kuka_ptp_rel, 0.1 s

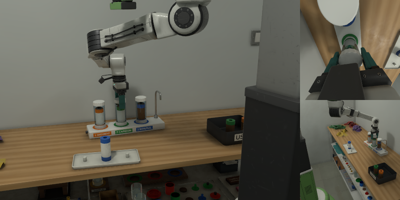R joints -40 77 108 66 -85 -69 70, 881 31 149, 0 0 -100, -99 15 0, 67. Torso joints 589. Base. Camera -515 594 613, 85 -45 -28, -47 -88 -2

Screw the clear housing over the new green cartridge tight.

PTP_REL {A1 0.10, A2 -0.24, A3 -0.21, A4 -0.28, A5 0.19, A6 -0.14, A7 -11.68}
